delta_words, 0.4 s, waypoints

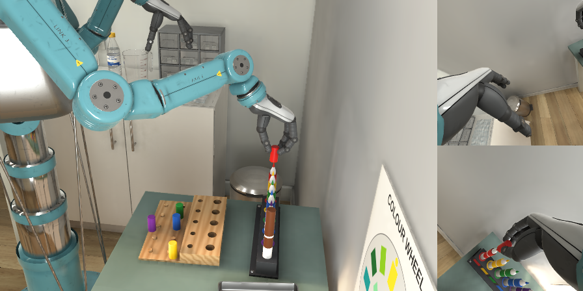R 136 446 871, 0 100 0, 100 0 3, 9, tips 16 36 124, 24 60 125, 7 60 125. L -134 290 1190, 0 100 0, -94 0 -33, 96, tips 15 12 123, 21 -106 124, 4 -106 125. Base. Camera 630, 1 45 89, 100 -2 0

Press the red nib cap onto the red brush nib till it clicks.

R down 11 tipaway 2 tipright 3 close 9t502517493i498491497m499491496 L right 0
